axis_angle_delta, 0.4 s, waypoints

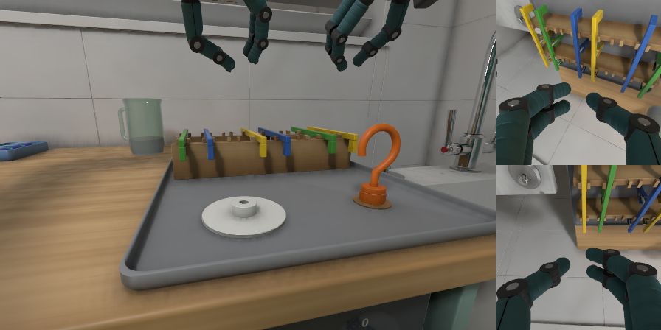R 593 -169 1080, 69 10 -72, -20 98 -7, 18, tips 0 -18 146, 12 17 147, -12 17 147. L 547 12 1074, 62 -30 -73, -7 90 -42, 17, tips 0 18 145, 12 -17 146, -12 -17 146. Base. Head 0 14. Camera 194 -1 1000, 97 0 -25, 0 -100 0

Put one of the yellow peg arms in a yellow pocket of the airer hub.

right position: 0.0 0.1 0.0; rotation: -0.93 0.15 -0.34 0.1; gripper: 1.8; thumb: 0.0 0.0 0.0; index: 0.0 0.0 0.0; middle: 0.0 0.0 0.0
left position: 0.0 0.1 0.0; rotation: -0.95 -0.07 -0.31 0.1; gripper: 1.8; thumb: 0.0 0.0 0.0; index: 0.0 0.1 0.0; middle: 0.0 0.1 0.0
base: -0.2 -1.3 -1.8
